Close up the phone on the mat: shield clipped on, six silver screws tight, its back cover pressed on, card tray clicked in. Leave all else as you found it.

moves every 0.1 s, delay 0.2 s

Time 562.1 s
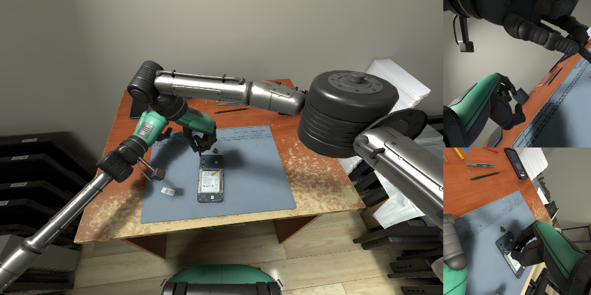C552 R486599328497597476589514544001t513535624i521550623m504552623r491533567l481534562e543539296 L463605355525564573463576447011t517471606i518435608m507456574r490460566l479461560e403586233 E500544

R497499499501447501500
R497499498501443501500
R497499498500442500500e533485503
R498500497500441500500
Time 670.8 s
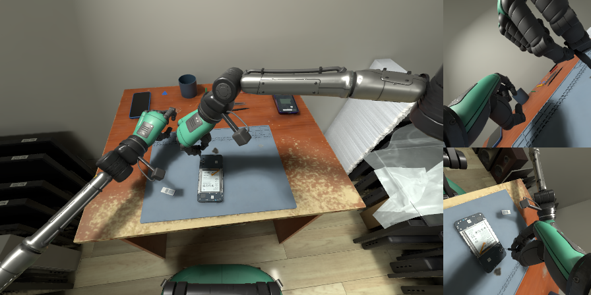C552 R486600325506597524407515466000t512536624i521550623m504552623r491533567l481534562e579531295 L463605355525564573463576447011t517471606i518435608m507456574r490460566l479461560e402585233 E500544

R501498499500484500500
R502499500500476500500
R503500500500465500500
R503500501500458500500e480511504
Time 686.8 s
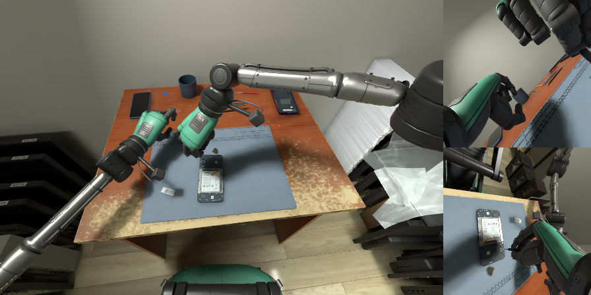C552 R487601325495597525432515428000t512536624i521550623m504552623r491533567l481534562e576535295 L463605355525564573463576447011t517471606i518435608m507456574r490460566l479461560e402586233 E500544

hold
R500501500500503500500
R500501500500506500500
R500500500500510500500
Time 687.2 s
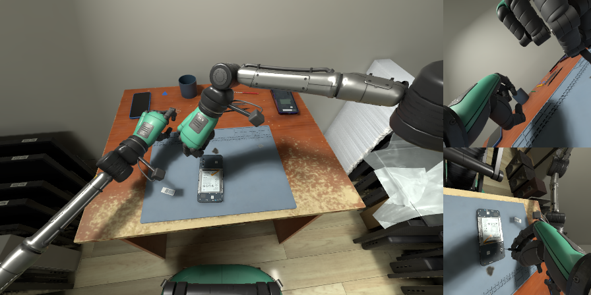C552 R487601325495597525431515429000t512536624i521550623m504551623r491533567l481534562e576535295 L463605355525564573463576447011t517471606i518435608m507456574r490460566l479461560e402586233 E500544

R499500499500512500500
R498500499500513500500
R498500499500513500500
R499500500500513500500e503493500
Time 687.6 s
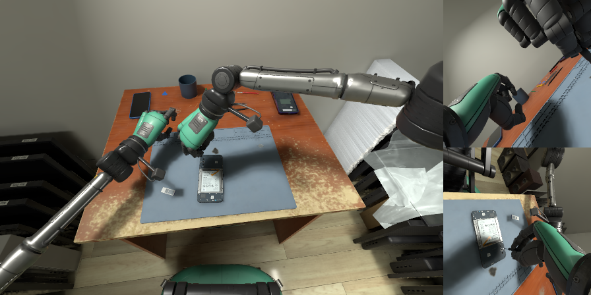C552 R487601325499597525421515440000t512536624i521550623m504551623r491533567l481534562e578534295 L463605355525564573463576447011t517471606i518435608m507456574r490460566l479461560e402586233 E500544

R500500500500513500500
R500500499500511500500t504501500
R499500499500508500500t507502500i500501500
R499500499500505500500t509503500
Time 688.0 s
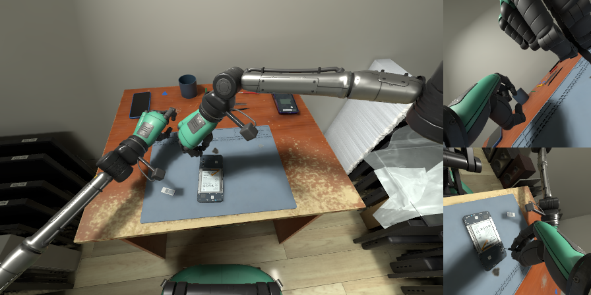C552 R487601324504597525411515456000t513535624i521550623m504551623r491533567l481534562e580532295 L463605355525564573463576447011t517471606i518435608m507456574r490460566l479461560e402586233 E500544

Rt508505499
Rt504505499
Rt497503500
Rt495500500m500498499
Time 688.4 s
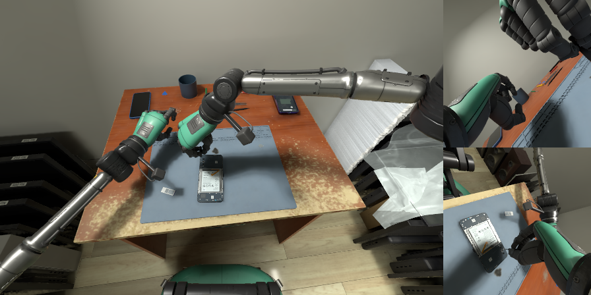C552 R487601324505597524410515459000t521538624i521551623m504550622r491533567l481534562e580531295 L463605355525564573463576447011t517471606i518435608m507456574r490460566l479461560e402586233 E500544

Rt493499500i500500501
R500498500t492498499
Rt491498499
R500497500t491499498
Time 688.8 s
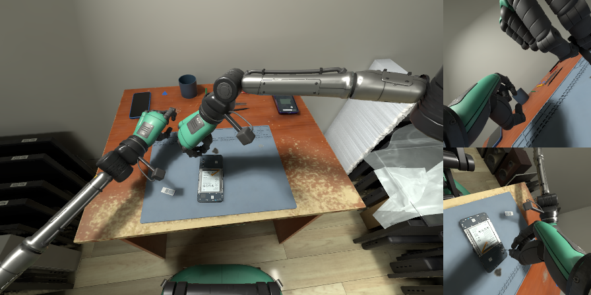C552 R487601324505597524410515459001t516535625i521552624m504550622r491533567l481534562e580531295 L463605355525564573463576447011t517471606i518435608m507456574r490460566l479461560e402586233 E500544

R500497500t494503498
Rt499508498
Rt504508499
hold
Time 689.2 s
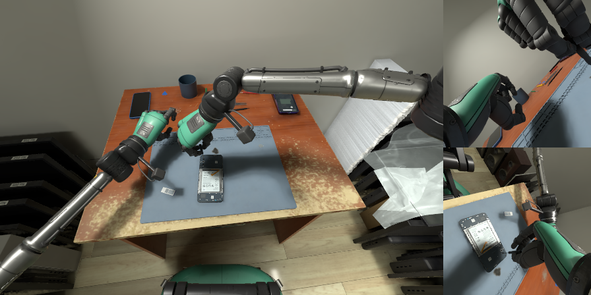C552 R487600324505597525410515459004t509532624i521551624m504551623r491533567l481534562e580531295 L463605355525564573463576447011t517471606i518435608m507456574r490460566l479461560e402586233 E500544

hold
R501497503497500501500
R501494505494502501500
R501492504494509501500
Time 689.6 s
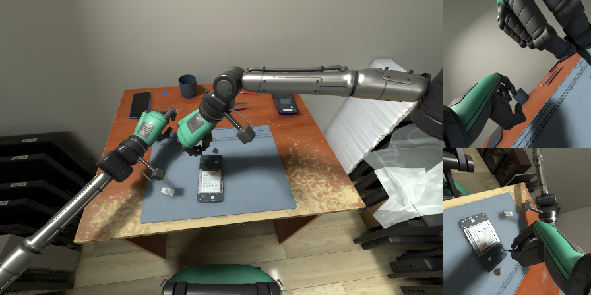C552 R487599325505597523410514459001t514535624i521551624m504551623r491533567l481534562e580531295 L463605355525564573463576447011t517471606i518435608m507456574r490460566l479461560e402586233 E500544

R500492502497517500500
R501494501500528500500e508481498
R501496502501537500500e506475498
R502497502500541500500e503474498
